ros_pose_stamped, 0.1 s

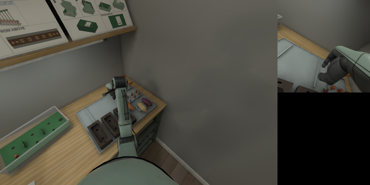R 701 21 141, 5 3 -100, 95 30 6, 11, tips 19 35 148, 21 77 150, 8 53 89, -13 48 79. Base. Camera 108 -22 748, 68 -19 -71, -27 -96 0
pose: {position: {x: 0.7011, y: 0.0213, z: 0.1406}, orientation: {x: 0.589, y: 0.807, z: 0.028, w: 0.011}}
gripper: {position: 0.0110}
thumb: {thumb_x: 0.0195, thumb_y: 0.0350, thumb_z: 0.1482}
index: {index_x: 0.0209, index_y: 0.0775, index_z: 0.1500}
middle: {middle_x: 0.0084, middle_y: 0.0527, middle_z: 0.0889}
ring: {ring_x: -0.0134, ring_y: 0.0482, ring_z: 0.0793}
base: {forward: 0.0000, left: 0.0000, turn_left: 0.000}

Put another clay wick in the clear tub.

pose: {position: {x: 0.7208, y: -0.0284, z: 0.1351}, orientation: {x: 0.616, y: 0.787, z: 0.025, w: 0.018}}
thumb: {thumb_x: 0.0201, thumb_y: 0.0349, thumb_z: 0.1482}
index: {index_x: 0.0208, index_y: 0.0769, index_z: 0.1499}
middle: {middle_x: 0.0083, middle_y: 0.0527, middle_z: 0.0891}
ring: {ring_x: -0.0133, ring_y: 0.0482, ring_z: 0.0793}
base: {forward: 0.0003, left: 0.0000, turn_left: 0.000}
